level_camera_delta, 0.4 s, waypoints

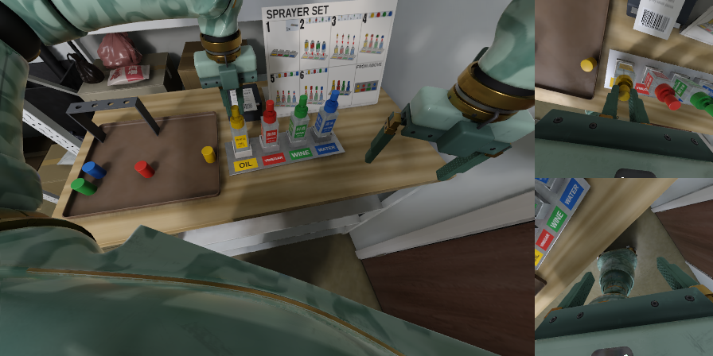R 244 257 177, 0 100 -1, 95 0 -31, 110. L -79 289 361, 0 100 -1, 97 0 24, 18. Base. Head 18 60. Camera 458, 0 87 50, 100 0 0

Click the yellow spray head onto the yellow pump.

R500499499501500500500 L500495500501500500482 B500500500
